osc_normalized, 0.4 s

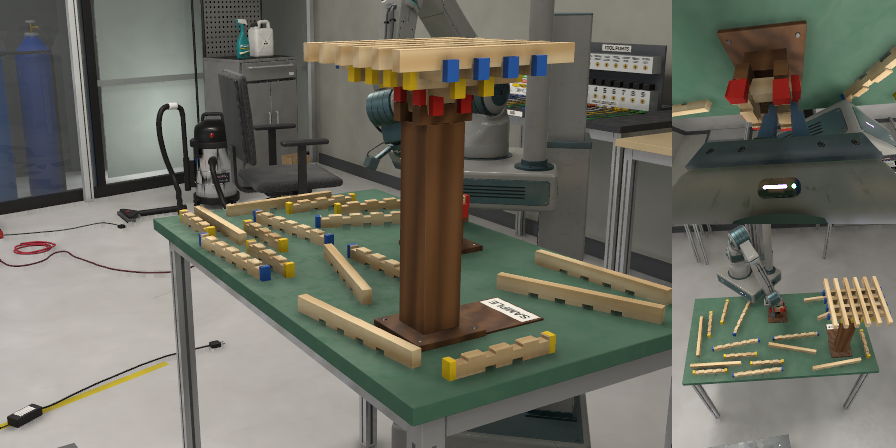R 133 363 896, -38 -34 -86, 68 -74 -1, 17. Base. Camera -80 2083 1293, 23 -94 -26, -97 -24 -1

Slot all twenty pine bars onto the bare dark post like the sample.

[0.003, 0.001, -0.019, 0.000, 0.000, 0.000, 0.99, 0.000, 0.000, 0.000]
